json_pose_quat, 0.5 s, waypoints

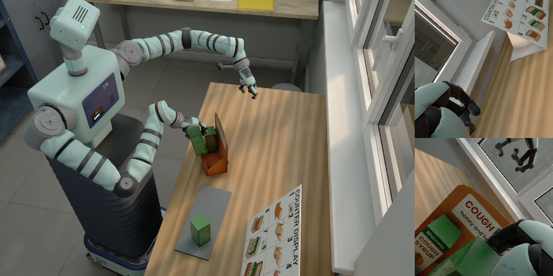R 388 141 171, 15 12 -98, 79 59 19, 45, tips 12 8 105, 18 66 105, 3 66 105. L 534 341 260, 9 -6 -99, -86 50 -10, 31, tips 12 -9 91, 13 -69 91, 5 -37 62. Base. Camera 849 -740 1161, -30 63 -71, 91 40 -2
{"right": {"position": [0.388, 0.141, 0.171], "rotation": [0.041, 0.446, 0.890, 0.085], "gripper": 0.045, "thumb": [0.012, 0.008, 0.105], "index": [0.018, 0.066, 0.105], "middle": [0.003, 0.066, 0.105]}, "left": {"position": [0.534, 0.341, 0.260], "rotation": [0.024, -0.498, 0.865, -0.046], "gripper": 0.031, "thumb": [0.012, -0.009, 0.091], "index": [0.013, -0.069, 0.091], "middle": [0.005, -0.037, 0.062]}, "base": [0.000, 0.000, 0.000]}

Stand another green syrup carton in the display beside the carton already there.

{"right": {"position": [0.427, 0.168, 0.140], "rotation": [0.033, 0.447, 0.889, 0.093], "gripper": 0.031, "thumb": [0.014, 0.019, 0.104], "index": [0.018, 0.059, 0.104], "middle": [0.004, 0.062, 0.104]}, "left": {"gripper": 0.030, "thumb": [0.012, -0.009, 0.090], "index": [0.012, -0.069, 0.091]}}
